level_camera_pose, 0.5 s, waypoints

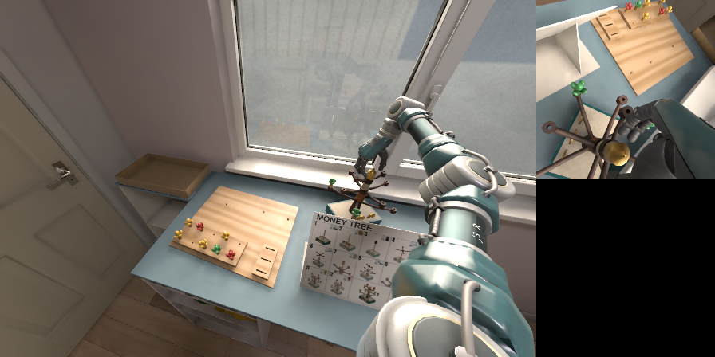R 399 419 545, 34 94 0, -94 34 -5, 45, tips 15 17 125, 24 77 126, 6 77 125, -10 41 66, -22 39 59. Base. Head -30 40. Camera 1617, 0 64 76, 100 0 0
R600605386534594500406534495045t500500500i500500500m500500500r500500500l500500500 B500500500 E500500

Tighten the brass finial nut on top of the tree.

R600607386534594500406534495044t500502500i500498500m500498500r500500499l501500499
